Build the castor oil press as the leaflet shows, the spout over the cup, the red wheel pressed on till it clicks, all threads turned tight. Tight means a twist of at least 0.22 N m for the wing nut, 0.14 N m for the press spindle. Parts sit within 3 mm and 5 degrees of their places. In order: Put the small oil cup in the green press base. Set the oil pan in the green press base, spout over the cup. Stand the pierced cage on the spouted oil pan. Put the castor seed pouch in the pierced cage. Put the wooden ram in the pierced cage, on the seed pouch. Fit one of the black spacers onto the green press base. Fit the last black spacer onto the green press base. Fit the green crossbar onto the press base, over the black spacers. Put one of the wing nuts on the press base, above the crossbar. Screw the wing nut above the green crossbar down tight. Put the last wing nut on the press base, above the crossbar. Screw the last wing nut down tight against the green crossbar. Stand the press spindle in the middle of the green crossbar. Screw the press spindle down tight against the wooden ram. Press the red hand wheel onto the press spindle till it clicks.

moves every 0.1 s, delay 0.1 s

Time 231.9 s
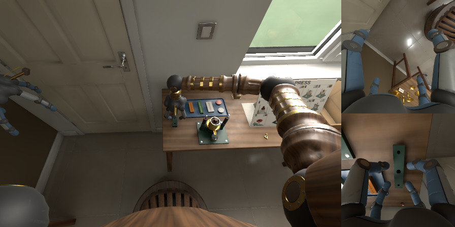C557 R509704381504600503432500574073t500454678i546500679m500546679r454500679e601605345 L343634342500600500600500506196t500610679i610500679m500390679r390500679e337604246

R501513499
R501506499
hold
hold
R501488499
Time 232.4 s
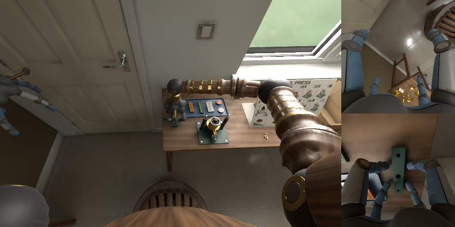C557 R509707381503600503432500574073t500454678i546500679m500546679r454500679e600606345 L343634342500600500600500506196t500610679i610500679m500390679r390500679e337604246

R501475500
R501467500
R501465499e503482506
R500469499e502483506
R501474500e500487505
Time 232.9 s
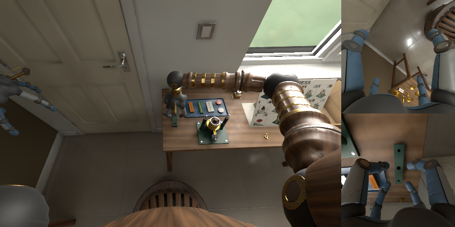C557 R509691381503600504432499574073t500454678i546500679m500546679r454500679e603598347 L343634342500600500600500506196t500610679i610500679m500390679r390500679e337604246

R501480499e500491503
R501485499e499493503
R501492499
hold
hold
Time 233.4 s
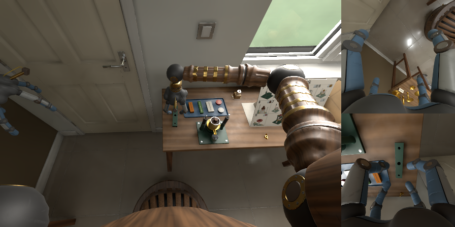C557 R509685381504600504432500574073t500454678i546500679m500546679r454500679e604595347 L343633342500600500600500506196t500610679i610500679m500390679r390500679e337604246

hold
R501513499
R500526499
R500533499
R501532499e492515497
R501529498e493512498
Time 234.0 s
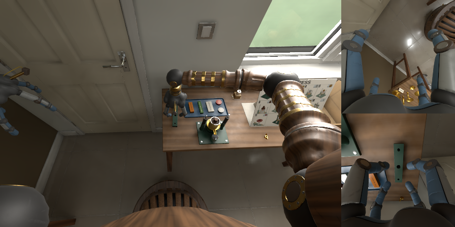C557 R509696381504600503432500574073t500454678i546500679m500546679r454500679e602602346 L343633342500600500600500506196t500610679i610500679m500390679r390500679e337604246

R501524499
R501519499
R501513500
R501506499
hold
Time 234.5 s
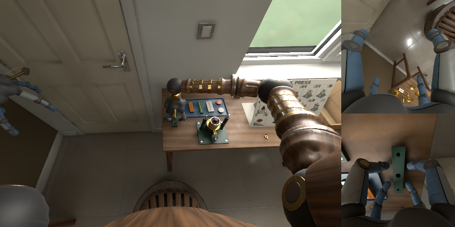C557 R509707381504600503432500574073t500454678i545500678m500546679r454500679e600606345 L343633342500600500600500506196t500610679i610500679m500390679r390500679e337604246

hold
R501501499t500502501i498500501m500497500r503500500
Rt500504501i496500501m500495500r506500500
Rt500505500m500495500
Rt500506500i495500500m500495500r506500500
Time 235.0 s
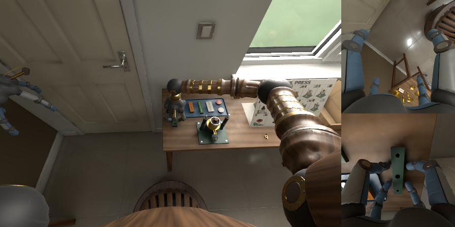C557 R508707381503600503432500574065t500458679i543500679m500542679r458500679e600606345 L343633342500600500600500505196t500610679i610500679m500390679r390500679e337604247

Rt500506500i494500500m500495500r506500500
Rt500505500m500495500r506500500
Rt500506500i495500500m500495500r506500500
Rt500506500i495500500m500495500r506500500
Rt500500499i495500500m500495500r500500499
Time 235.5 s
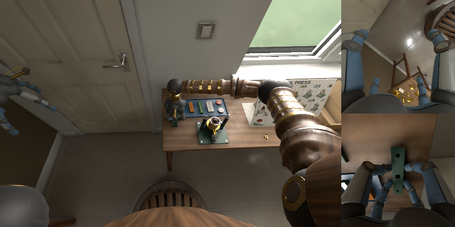C557 R509707381503600503432500574050t500466680i536500679m500535679r466500680e600607345 L343633342500600500600500506196t500610679i610500679m500390679r390500679e337604247

Rt500499499i496500500m500499500
Rt500505498i497500499m500496498r506501498
Rt500512497i490500496m499488495r516501495
Rt500517494i482500492m499480491r523501491
Rt500516493i480499491m498478490r523501490
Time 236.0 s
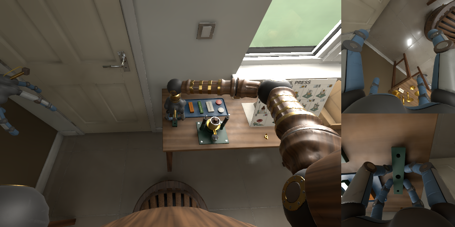C557 R509708381503600503432500574043t500469679i533502678m502532678r471498678e600607345 L343633342500600500600500506196t500610679i610500679m500390679r390500679e337604246

Ri480496491m496479490r518503491
Ri482494491r516506492
Ri483493491m494481490r515507492
Ri483492491r515508492
hold
R501497499i483490492m493482491r515509492
R501487499
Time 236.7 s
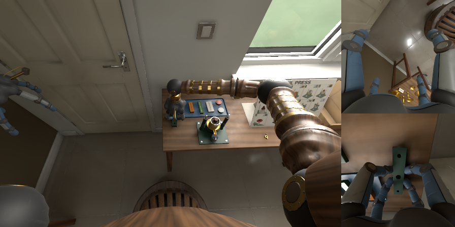C557 R509708381504600503432500574040t500470678i531504677m503530677r473496677e600607344 L343633342500600500600500506196t500610679i610500679m500390679r390500679e337604246

R501475499500499500500i483489492r515511492
R501467499500494500500e503480507
R502462499500487500500i482488491m492481490r515512492e505475508
R504462499500483500500e507475506
R505464498500482500500i482487491m491481490r515512492e508476505
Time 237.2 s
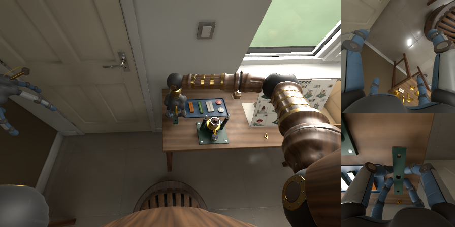C557 R509693381503600504423500564041t500470678i531503677m504530677r473496677e604596347 L343633342500600500600500506196t500610679i610500679m500390679r390500679e337604246

R507465497500482500500e510477503
R509465496499482500500i482486491m490481491r515513492e511476502
R511466495499482500500e514475500
R514468494500483500500e515477498
R517470492500483500500t501514493m489481490r515514492e517478496
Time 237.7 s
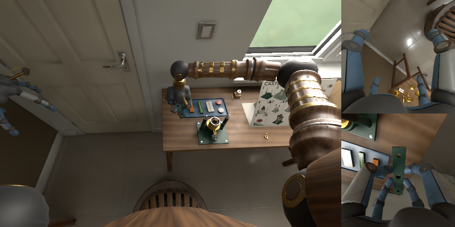C557 R513676379502600505406500534041t500470678i531503677m504530678r473497677e612584347 L343634342500600500600500506196t500610679i610500679m500390679r390500679e337604246

R519471491499482500500e519478494
R522474491499482500500e522480491
R525477490500482500500e524482488
R527481488499482500500t501514493m487481490r515514492e525483486
R528483488499482500500e526484484
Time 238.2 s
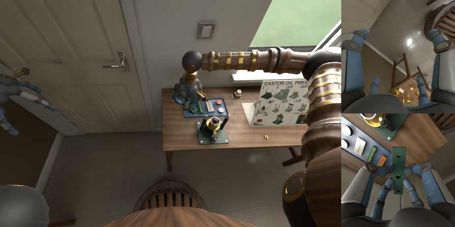C557 R525662374500600505400500500041t500470678i531503677m504530678r473497677e625573341 L343633342500600500600500506196t500610679i610500679m500390679r390500679e337604246

R530486488500483500500e525488482
R530488487500483500500e526489480
R531490487499482500500e526487479
R532492487499482500500e524489478
R532493486500482500500t501514493m486481489e524489476
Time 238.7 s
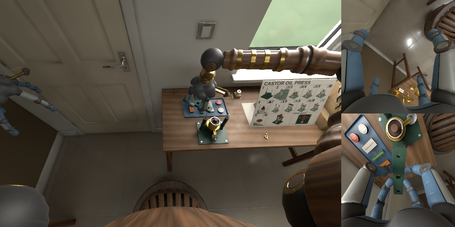C557 R541656368498600504406499466041t500470678i531503677m503530678r473497677e640566329 L343633342500600500600500506196t500610679i610500679m500390679r390500679e337604246

R532493486500482500500t501514493e522488476
R532494486499482500500t501514493m485481489e522490475
R531495487499483500500t501514493i482485491e521492474
R531497487500483500500t501514493m486481490e520493473
R529501487500483500500t501514493e517495475
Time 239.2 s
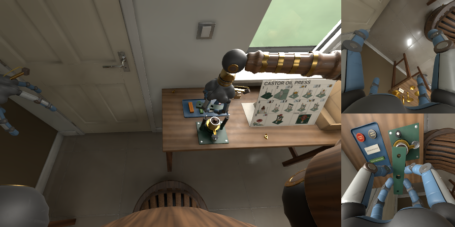C557 R557654361496600502423499437041t500470678i531503677m503530678r472497677e653561313 L343633342500600500600500506196t500610679i610500679m500390679r390500679e337604246

R521508491500487500500t501514493e510502484
R511515495500493500500t502514493e503507495
R504515498500497500500t502514493e498507501
R501511499t502514493
R500504499t502514493
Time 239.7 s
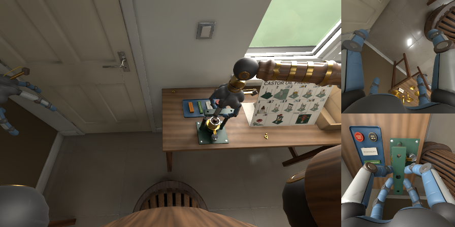C557 R565661358496600502435499424041t500470678i531503677m503530678r473497677e656563308 L343633342500600500600500505196t500610679i610500679m500390679r390500679e336604247

Rt502514493
Rt502514493
Rt502514493
R501498499t502514493
R501500499500501499500t502514493
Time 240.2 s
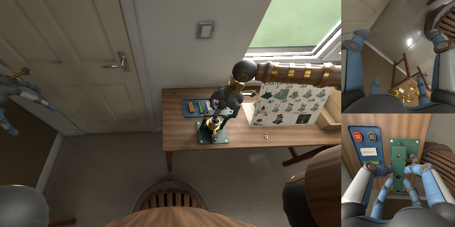C557 R565662358496600502435499424041t500470678i531503677m503530678r473497677e656564309 L343633342500600500600500506196t500610679i610500679m500390679r390500679e336604246

R501503499t502514493
R501505499t502514493
R501505498t502514493
R501504498t502514493
R501503499t502514493
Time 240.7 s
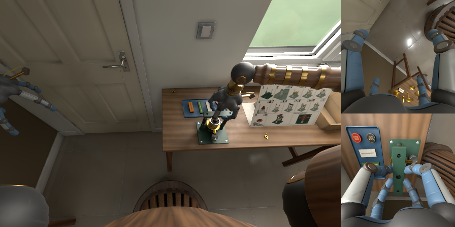C557 R565665358497600502434499425041t500470678i531503677m503530678r472497677e656566309 L343633342500600500600500506196t500610679i610500679m500390679r390500679e337604246

Rt502514493
Rt502514493
Rt502514493
Rt502514493
Rt502514493
R501501499t502514493
R501505499t502514493
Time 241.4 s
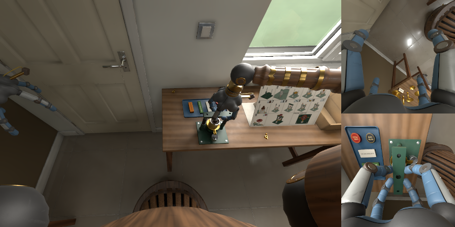C557 R565667358497600502434499425041t500470678i531503677m503530678r472497677e656566309 L343633342500600500600500506196t500610679i610500679m500390679r390500679e337604246

R500505499t502514493
R500503499t502514493
Rt502514493
Rt502514493
Rt502514493
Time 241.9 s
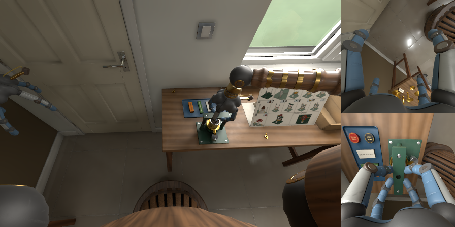C557 R565669358497600502434499425041t500470678i531503677m503530678r472497677e655568309 L343633342500600500600500506196t500610679i610500679m500390679r390500679e337604246

Rt502514493
R501498498t502514493
R501502499t502514493
R501506499t502514493
R500506499t502514493
R500503499t502514493
R501500499t502514493
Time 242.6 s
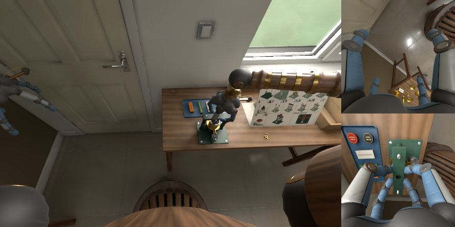C557 R565672358497600502434499425041t500470678i531503677m503530678r472497677e655570310 L343633342500600500600500506196t500610679i610500679m500390679r390500679e336604246

Rt502514493
Rt502514493
Rt502514493
R500500499t502511495i486494493m494485493r513506494
Rt501504498i495496498m496495498r504504498
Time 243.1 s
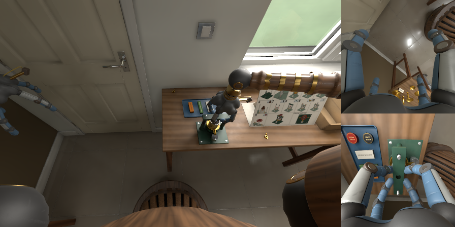C557 R565672358497600502434499425041t500470678i531504677m503530678r473496677e655570310 L343633342500600500600500506196t500610679i610500679m500390679r390500679e337604246

Rt500499500i501500500m500501500r499500500
Rt500498500i501499500r498501500
Rt500498500i502499500m499502500r498501500
Rt500498500i502498500m499502500r497501500
Rt500494500i506498500m498506500r492502500
Rt500491500i509496501m497509500r489503501
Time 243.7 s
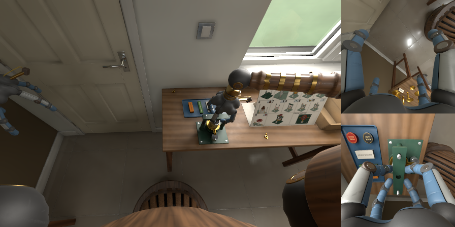C557 R565672358497600502434499425049t500466678i535503677m503534678r468496677e655570310 L343633342500600500600500506196t500610679i610500679m500390679r390500679e337604247

Rt500493500i509497501m497507501r491503501
Rt500497500i503498501m498503501
Ri499499501r499501501
hold
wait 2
R501490499
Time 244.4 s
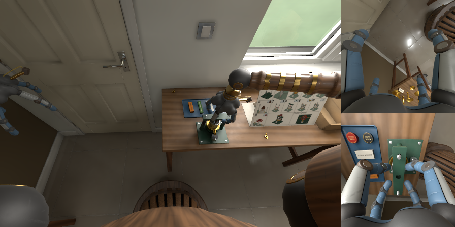C557 R565672358497600502434499425062t500459678i541500679m500541679r459499679e655570310 L343633342500600500600500506196t500610679i610500679m500390679r390500679e337604247

R501481499
R501477499
R501478499e501484500
R501486499
hold
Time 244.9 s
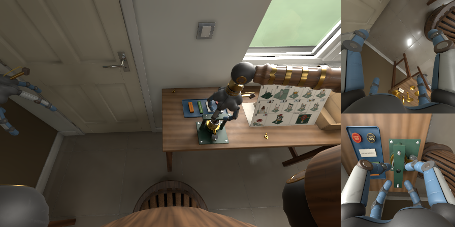C557 R565663359497600502434500425062t500459678i540500679m500541679r460499679e656564309 L343634342500600500600500505196t500610679i610500679m500390679r390500679e337604247

hold
hold
R501499499t500505502i496500501m500496501r496501499
Rr491501503
Rt500505502i496500501m500496501r491500503
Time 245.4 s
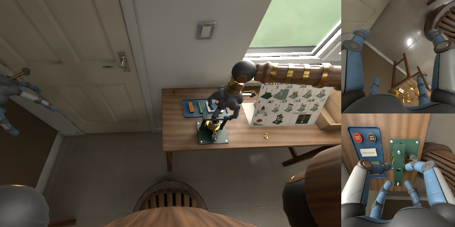C557 R565662358497600502434499425058t500461680i539500680m500539679r458500679e656564309 L343634342500600500600500505196t500610679i610500679m500390679r390500679e337604247

Rt500505501i496500500m500496500r491500502
Rt500505501i496500501m500496501r490500502
Rt500505501i496500501m500496501r490500502
Rt500506500i496500500m500496500r490500501
Rt500507499i496500500m500496500r490500501
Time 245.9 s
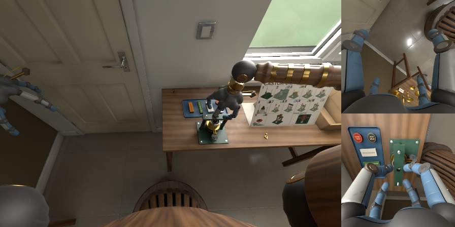C557 R565662358497600502434499425045t500469682i533500681m500533681r442500683e656564309 L343634342500600500600500506196t500610679i610500679m500390679r390500679e337604247

Rt500509498i496500500m500496500r490500500
Rt500509498i496500500m500496500r490500500
Rt500507498i496500500m500496500r490500500
Ri496500500m500496500r490500500
R500500501i496500500m500496500r490500500
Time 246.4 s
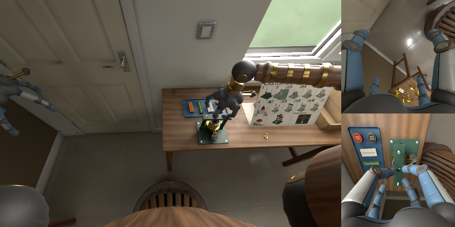C557 R565662358497600502434499425026t500482679i528500681m500528681r427500684e656564309 L343634342500600500600500506196t500610679i610500679m500390679r390500679e337604247

R493502509500502499500i495500499m500496500r490500499
R485504518500504497500i494500498m500495499r490500499
R477506526501505496500i494500498m500494499r490500499
R472507531501507496500i495500498m500494498r490500498
R469507534501507495500r490500498e460506544
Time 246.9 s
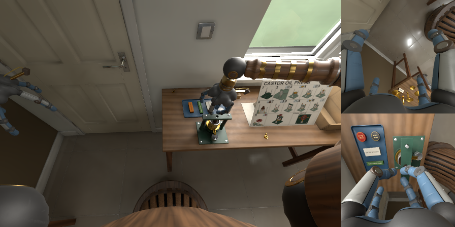C557 R558665368501600502429503429019t500482679i520500679m500520680r412500683e645567324 L343634342500600500600500506196t500610679i610500679m500390679r390500679e337604247

R469507536501507494500i498500500r490500498e455506544
R469508537501508494500e453505541
R468508536502508495500r495500499
R468508536502507495500r496500499
R469509536502507495500r496500500
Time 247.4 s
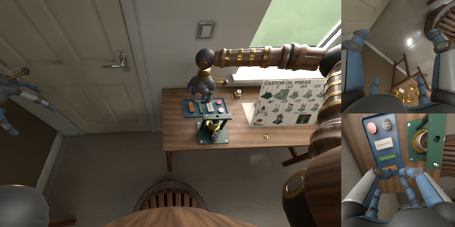C557 R540669388512599502420511441016t500482679i518500679m500518679r401500680e619570345 L343633342500600500600500506196t500610679i610500679m500390679r390500679e337604246

R470511536502507495500r497500500
R470513536502507495500r497500500e445510524
R471516534501507495500r496500499e443510521
R474517531502507495500r496500499
R479520526502506495500r496500499
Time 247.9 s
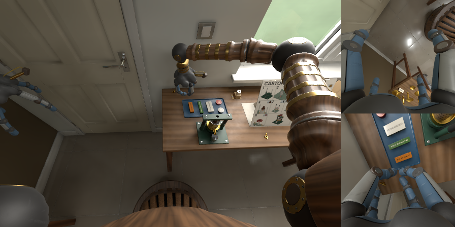C557 R524677408523597500414520452016t500482679i517500679m500518679r395500680e590576356 L343634342500600500600500506196t500610679i610500679m500390679r390500679e337604246

R484522520502505496500
R491523512502504498500r497500500
R498523504502503499500r498500500
R501519501
R501514499e491507500
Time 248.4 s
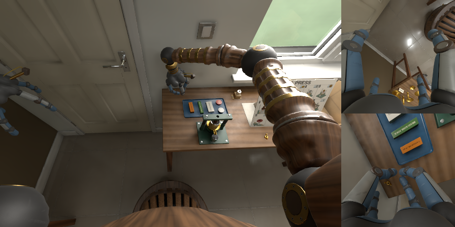C557 R518689415528596499412525460016t500483679i517500679m500518679r390500679e577585358 L344633342500600500600500506196t500610679i610500679m500390679r390500679e337604246

R502507499
hold
R501499499
hold
R501501499
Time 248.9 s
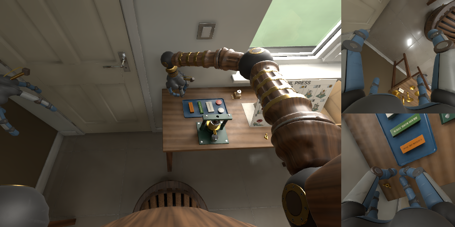C557 R517692415528596500412526460016t500483679i517500679m500518679r390500679e576586358 L343634342500600500600500506196t500610679i610500679m500390679r390500679e337604246

R501510499
R500520500500499499500
R500523500
R501520499500500500500
R501515498
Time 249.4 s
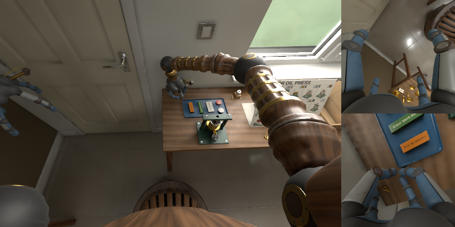C557 R517702416529596499412526459016t500483679i517500679m500518679r390500679e573592356 L343634342500600500600500506196t500610679i610500679m500390679r390500679e337604246

R501509498
R501504494
R501501490e500499501
R500499488
R500498488
